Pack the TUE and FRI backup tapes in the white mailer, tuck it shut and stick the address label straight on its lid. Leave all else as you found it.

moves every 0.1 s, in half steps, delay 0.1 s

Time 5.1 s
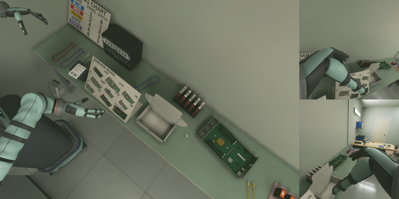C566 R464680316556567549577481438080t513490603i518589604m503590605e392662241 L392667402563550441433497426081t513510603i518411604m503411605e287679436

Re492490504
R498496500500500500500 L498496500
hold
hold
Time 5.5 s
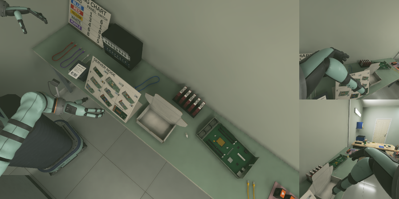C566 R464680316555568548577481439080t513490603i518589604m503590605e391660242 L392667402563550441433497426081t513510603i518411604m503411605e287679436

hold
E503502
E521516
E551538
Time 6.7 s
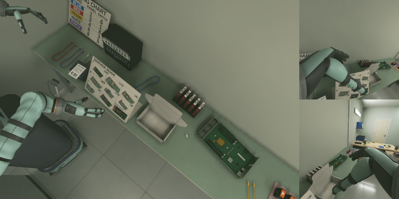C566 R464680316555568549577481439080t513490603i518589604m503590605e391660242 L392667402563550441433497426081t513510603i518411604m503411605e287678436

hold
hold
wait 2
B500498501
B501494503
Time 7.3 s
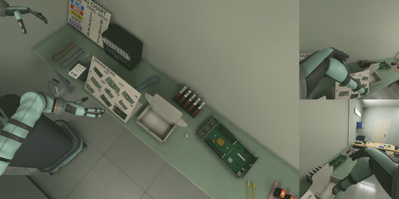C566 R464680316555568548577481439080t513490603i518589604m503590605e392660241 L392667402563550441433497426081t513510603i518411604m503411605e287678436

B501488506
B502482508
B502477511
B503472513
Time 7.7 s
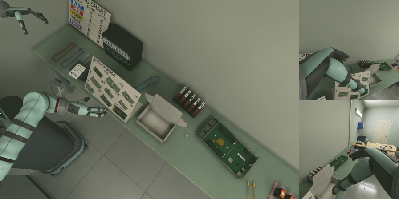C566 R469679316554568550578481441080t513490603i518589604m503590605e399660239 L395667400565550442435497424081t513510603i518411604m503411605e290678431

B503466516
B504461518
B505457520
B505453522
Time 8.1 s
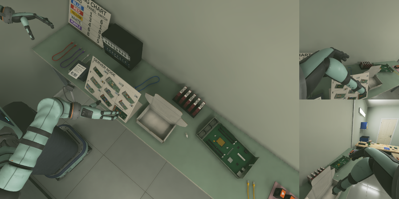C566 R480679314552568552581481444080t513490603i518589604m503590605e411660234 L402667394567550446439497421081t513510603i518411604m503411605e295678422

B506448525
B507444527
B507441528
B507438529
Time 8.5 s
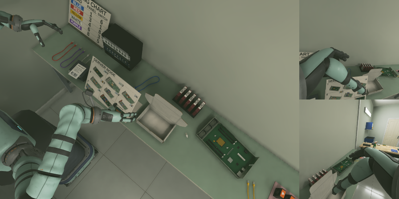C566 R501679312547568557586481452080t513490603i518589604m503590605e442660226 L416667385572550452446497416081t513510603i518411604m503411605e308679402

B507435531
B508433532
B508431532
B508429533
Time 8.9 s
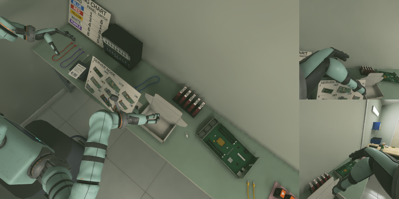C566 R521679311542568560589481459080t513490603i518589604m503590605e465660222 L431667377576550458453497412081t513510603i518411604m503411605e319678387

B508428534
B509428534
B509428534
B509428534
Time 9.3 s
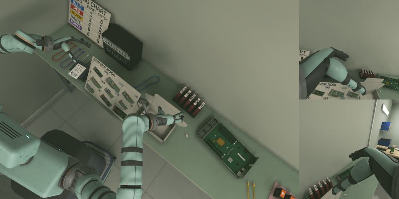C566 R550680314534568565594481470080t513490603i518589604m503590605e508660219 L452667368580550467464497407081t513510603i518411604m503411605e342678364

B509429534
B508430533
B508431532
B508434531
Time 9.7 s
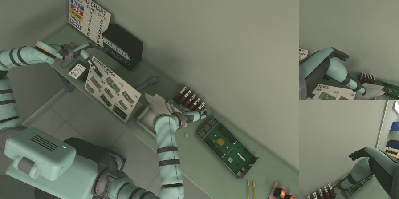C566 R574680319528568568596481480080t513490603i518589604m503590605e542660220 L471667363583550475473497404081t513510603i518411604m503411605e362678347

B508436531
B507439529
B506442527
B506446525
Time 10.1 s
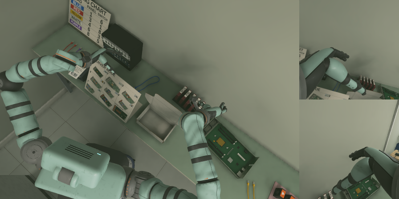C566 R595680325521568570598481488080t513490603i518589604m503590605e572660224 L488667360585551483482497402081t513510603i518411604m503411605e381678334

B506450524
B505455522
B504459520
B504463517
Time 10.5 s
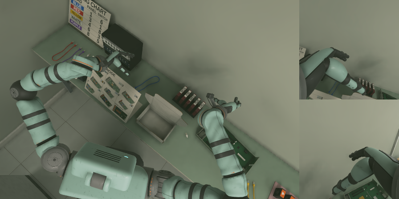C566 R609680331516568572598481495080t513490603i518589604m503590605e593660229 L501667359586551489489497401081t513510603i518411604m503411605e395679326

B504468515
B503474512
B502480510
B501485507
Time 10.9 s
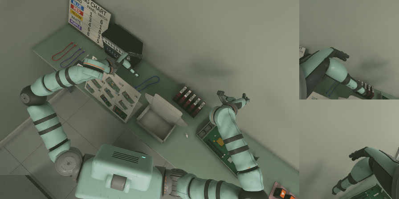C566 R618680335514568572598482499080t513490603i518589604m503590605e606660232 L509667359586551492493497400081t513510603i518411604m503411605e404679322

B501490504
hold
hold
hold
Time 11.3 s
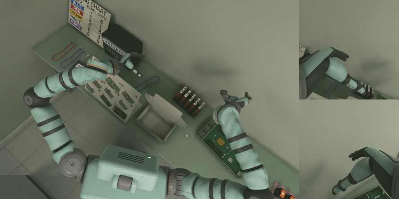C566 R620680336513568572598481500080t513490603i518589604m503590605e609660233 L510667359586550493494497400081t513510603i518411604m503411605e406679321

hold
hold
hold
R516496509508502525500t500502501i500498501m500498500e532528515
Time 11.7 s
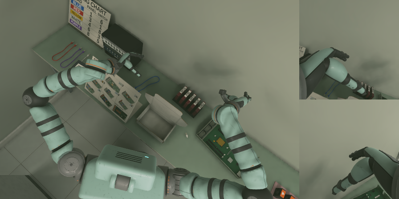C566 R619679336513568572598481500080t513490603i518589604m503590605e609660233 L510667359586550493494497400081t513510603i518411604m503411605e407678321

R529494520515504550500t500507501i500493501m500492500e550546524
R534494525517504558500t500511501i500489501m500488500e542542523
R534496525519504557500t500512500i500488500m500488500
R532498524521504557500t500512500i500489500m500488500
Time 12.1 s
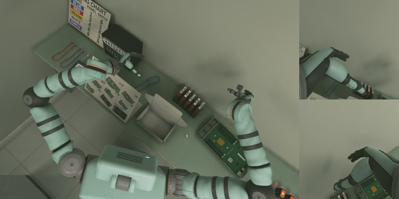C566 R626679342489559580597522497065t513500605i518578606m503578605e618669237 L510667359586550493494497400081t513510603i518411604m503411605e407678321

R529498522521504557500t500512500i500489500m500488500
R527500521520504555500t500514500i500488500m500488500
R527504521522504554500t500511500i500489500m500489500
R527510519525504556500t500508499i500497499m500498499
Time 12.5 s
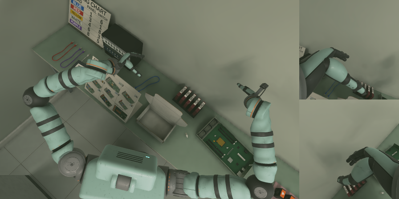C566 R632679348470537588579561501036t513515605i518564606m503564605e623676240 L510667359586550493494497400081t513510603i518411604m503411605e407678321

R527514519525504556500t500499500i500498500m500498500
R526520517524506554500t500499500i500499500
R526524515524508554500t501509499i500491499m500495500
R521528514522508554500t500501500i500498500m500498500
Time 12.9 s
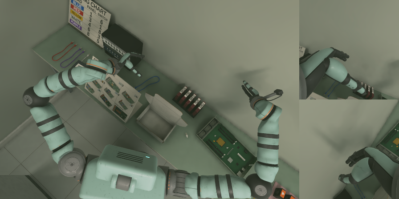C566 R638683352465506594547588512030t513518604i518560605m503562605e628684240 L510667359586550493494497400081t513510603i518411604m503411605e407678321

R519532512522508554500t500507499i500496499m500497499
R514538509522510554500t499498500i500503500m500500501
R514542507520510555500m500500501
R512544508520510555500t500497501
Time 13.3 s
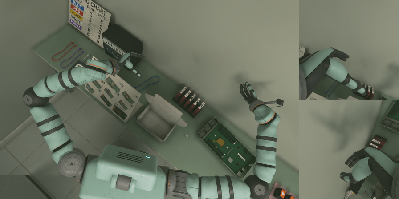C566 R643691355476477594508596525027t513520604i518559605m503560606e631693239 L510667359586550493494497400081t513510603i518411604m503411605e407678321

R511546506519512557500i500501501e513546493
R507552503517514558500m500500499e512554491
R504554501514514556500
R502554500513514557500
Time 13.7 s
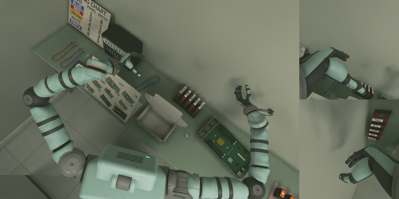C566 R646701357496461592475589537029t513519605i518560606m504560605e633701237 L510667359586550493494497400081t513510603i518411604m503411605e407678321

R500554498513516557500
R498558498510516555500
R498560498510516555500
R495562497506518556500
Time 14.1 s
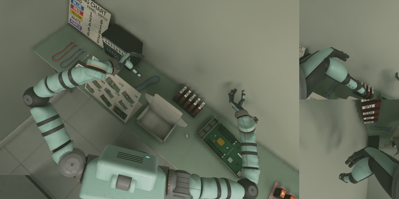C566 R648714357525458587445568549029t513519605i518560606m504560605e634715236 L510667359586550493494497400081t513510603i518411604m503411605e407678321

R491564496504520556500
R489566496502520557500
R487566499500520557500
R485572499498520556500
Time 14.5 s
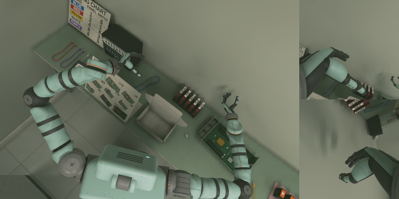C566 R647731357557476578429534562029t513519605i518560606m504560605e634727235 L510667359586550493494497400081t513510603i518411604m503411605e407678321

R482576500494522555500
R478578503490522556500
R476582503485520554500
R471584506481518553500
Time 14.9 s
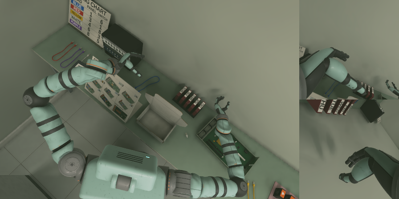C566 R644751357573509568431509572029t513519605i518560606m504560605e633732239 L510667359586550493494497400081t513510603i518411604m503411605e407678321

R467586509477518552500
R464586512472514549500
R460584515468510548500
R455578520461506547500
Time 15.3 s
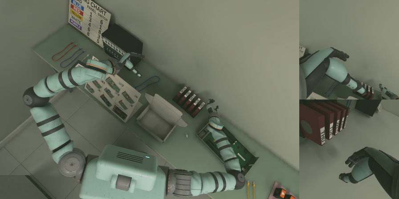C566 R637770360570544556438500578029t513519605i518560606m504560605e633733245 L510667359586550493494497400081t513510603i518411604m503411605e407678321

R452570525459500546500
R449558528459492544500e491470580
R447544530459488544500e484478585
R447522536461482546500e477496581
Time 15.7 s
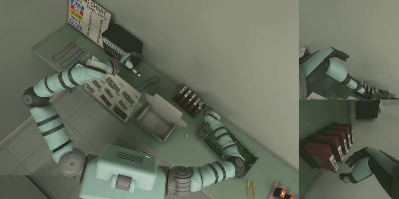C566 R625788366545582535435504576029t513519605i518560606m504560605e631727266 L510667359586550493494497400081t513510603i518411604m503411605e407678321

R445506537469478544500e471518574
R458498524482484531500
hold
hold
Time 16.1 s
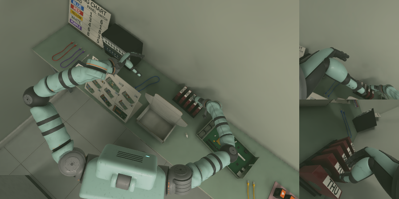C566 R617789372523594525427500568029t513519605i518560606m504560605e627729276 L510667359586550493494497400081t513510603i518411604m503411605e407678321

hold
R497496497
hold
R496496499
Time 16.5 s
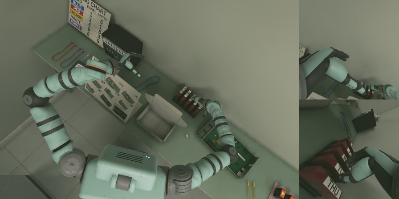C566 R617789371523594525427500568029t513519605i518560606m504560605e627729275 L510667359586550493494497400081t513510603i518411604m503411605e407678321

R495494497
R495494497
hold
hold
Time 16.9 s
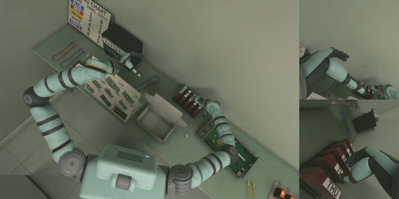C566 R617789371523594525427500568029t513519605i518560606m504560605e627729275 L510667359586550493494497400081t513510603i518411604m503411605e407678321

hold
R498514498
R498530500t500503500i500496500m500498501
R498534500500498498500t500504499i500497499m500499500
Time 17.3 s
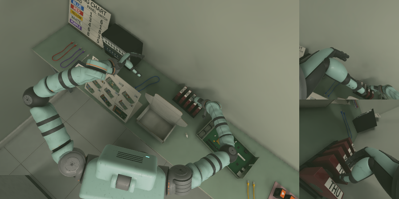C566 R617793371523594525427500568028t513519605i518559606m504560605e626731276 L510667359586550493494497400081t513510603i518411604m503411605e407678321

R500530498t501511497i500492498m500497499
R498522498t500502500i500498500m500499500
R498514498t500507498i500495499m500497499
Rt501512497i500490498m500496499
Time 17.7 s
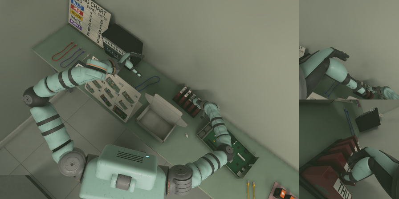C566 R617798372523594525426500568020t513524604i518556605m504558605e625734277 L510667359586550493494497400081t513510603i518411604m503411605e407678321

Rt501514496m500496499
Rt502514496i499490497
Rt502517495i499488496m500496499
Rt502517494
Rt502519493i499486495m500494498
R500498498
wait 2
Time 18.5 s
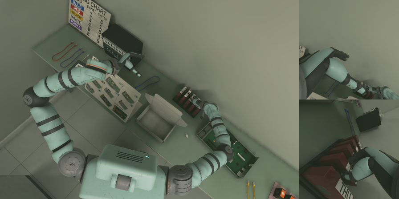C566 R617799371523594525426500568016t512526604i517554605m503555604e625735277 L510667359586550493494497400081t513510603i518411604m503411605e407678321

R498472498
R498444498
R498418498
R497402497
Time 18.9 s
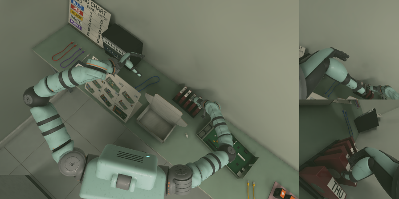C566 R617789372524594525426501568016t513526604i517554605m503555605e627729275 L510667359586550493494497400081t513510603i518411604m503411605e407678321

R496394493
R495396487500500498500e512444487
R494406462496496491500e515436474
R492418438493494485500e517434455
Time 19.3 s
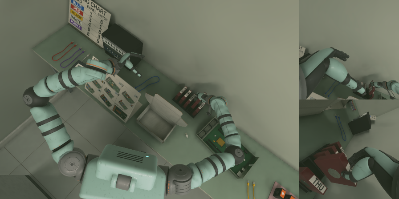C566 R616767368527593524426504567016t513526604i517554605m503555605e630716271 L510667359586550493494497400081t513510603i518411604m503411605e407678321

R491428424490494482500
R490432418489492480500
R487440415487492480500
R483444414485494479500
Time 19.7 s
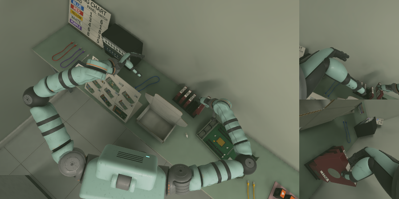C566 R615753350539590519424519562016t513526604i517554605m503555605e633703258 L510667359586550493493497400081t513510603i518411604m503411605e407678321

R476454411481496480500
R470466408475496481500
R462482412469498482500
R459496417466502485500
